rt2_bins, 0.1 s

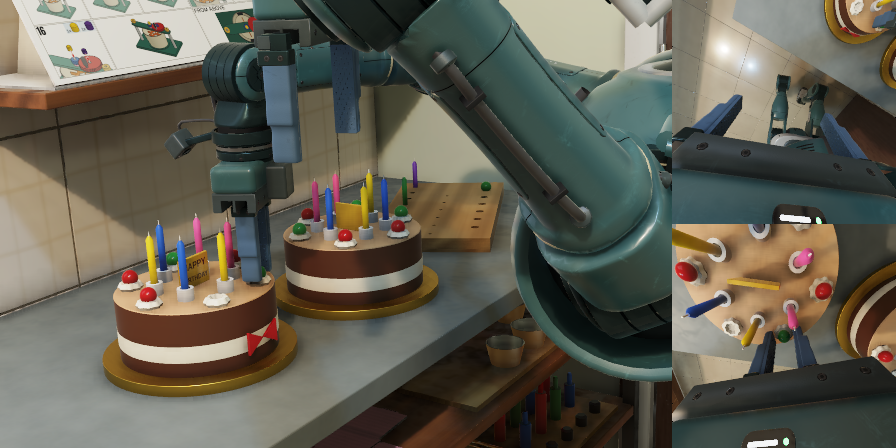R 478 -17 103, 0 0 -100, 17 -98 0, 25. L 307 173 287, 0 0 -100, 0 -100 0, 110. Base. Camera -16 891 427, 39 -88 -27, -92 -38 -6

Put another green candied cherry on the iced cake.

0 128 128 128 128 127 127 191 128 128 128 128 128 128 0 128 128 128
